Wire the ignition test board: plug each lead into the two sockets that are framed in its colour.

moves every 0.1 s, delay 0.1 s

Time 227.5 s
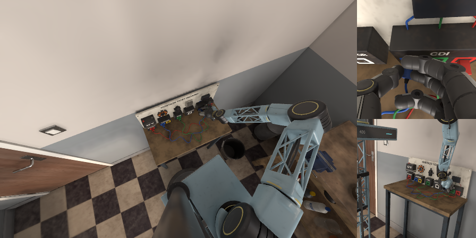C566 R555766394466575557591511541011t500465679i530485657m500499668r470477637e632622311 E556566

R500501503501498500500
R500501503501498500500
R501501503500497500500
hold
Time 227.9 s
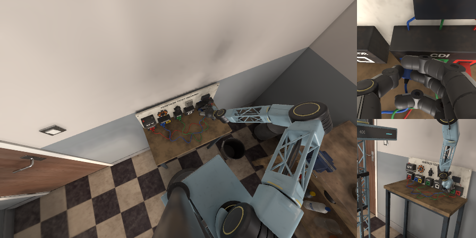C566 R555766395464575556589511544011t500465679i530485657m500499668r470477637e633623310 E556566

R500501502500499499500
hold
hold
R500501502
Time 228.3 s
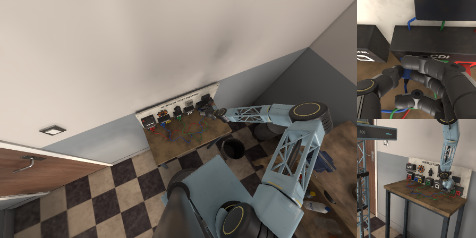C566 R555766395463575554588510546011t500464679i530485657m500499668r470477637e633623310 E556566

R500501502500500500500
R500501503500499500500
R500501503500498500500
R500501503500497500500
R500501503500497500500
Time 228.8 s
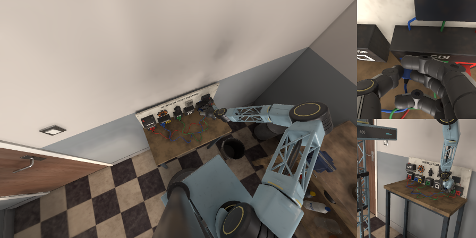C566 R555766395462575554587510548011t500464679i530485657m500498668r470477637e633623309 E556566

R500501503500498500500
R500501504500498500500
R500501504501498500500m500498499
Rm500496499
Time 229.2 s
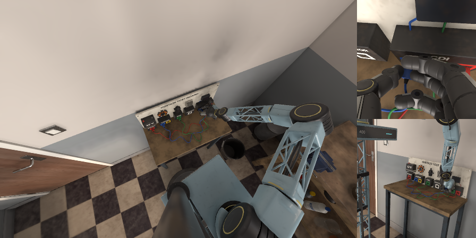C566 R555766395460575552585510551010t500464679i530485657m500498668r470477637e634624309 E556566

Rm500494498
Rm500490497
Rm500488496
Rm500488495
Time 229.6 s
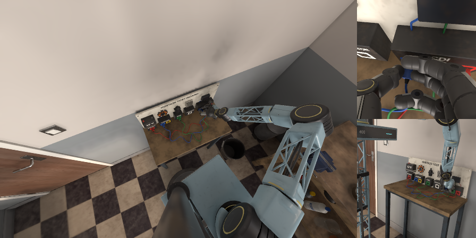C566 R555766395459575552585510552011t500465679i530485657m500499669r470477637e635624308 E556566

R500501503m500486493
hold
R500501502501500501500
R500501501501500502500
R501501501502501502500
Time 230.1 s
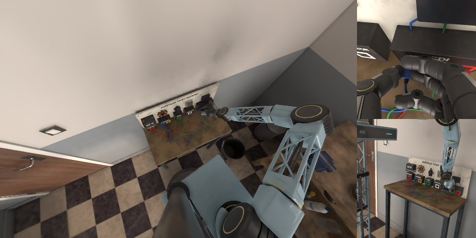C566 R556766395458575552584510553010t500465679i530485657m500498669r470477637e636625307 E556566

R500501501502501502500
R500501501502500502500
R500501501502500502500
R500501501501500502500
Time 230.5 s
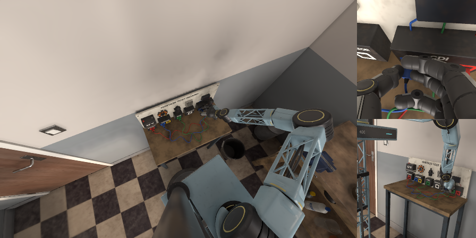C566 R556766395457572554584511553010t500464679i530485657m500498669r470477637e639629304 E556566

hold
hold
hold
R500501501500501500500
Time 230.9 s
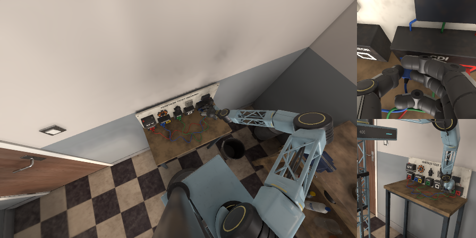C566 R556766395456571554584512553010t500464679i530485657m500498669r470477637e640631302 E556566

R499501501500502500500
R499501500500503500500
R499501501500503501500
R499501501500503501500
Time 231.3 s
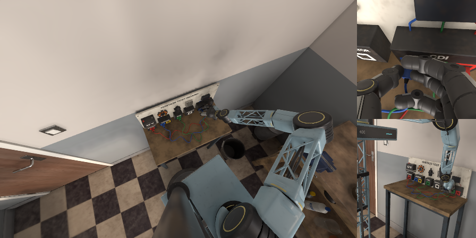C566 R556766395457571555585512551010t500464679i530485657m500498669r470477637e640630303 E556566

hold
R499501502
R499500503500501500500
R498500504
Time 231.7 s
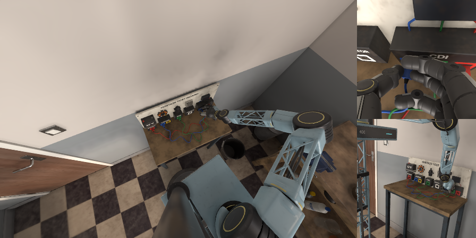C566 R555766395458571556586513549010t500464679i530485657m500498669r470477637e640630303 E556566

R498501504501502500500
hold
R500500500500500500500
hold
